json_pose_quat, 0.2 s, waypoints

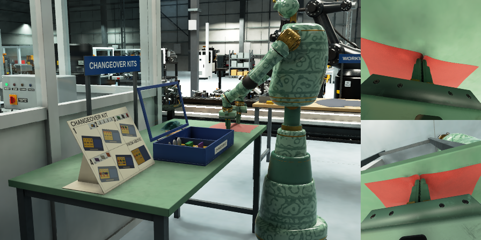R 384 -239 15, 2 18 -98, -100 9 -1, 2. L 408 -13 15, -2 -17 -99, 99 -11 0, 2. Base. Camera -96 2395 504, 33 -93 -17, -94 -33 -1
{"right": {"position": [0.384, -0.239, 0.015], "rotation": [0.068, -0.671, 0.736, 0.058], "gripper": 0.002}, "left": {"position": [0.408, -0.013, 0.015], "rotation": [0.057, 0.741, 0.666, -0.063], "gripper": 0.002}, "base": [0.000, 0.000, 0.000]}

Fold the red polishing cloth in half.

{"right": {"position": [0.384, -0.240, 0.011], "rotation": [0.067, -0.666, 0.741, 0.064]}, "left": {"position": [0.408, -0.012, 0.011], "rotation": [0.055, 0.740, 0.667, -0.062], "gripper": 0.000}}
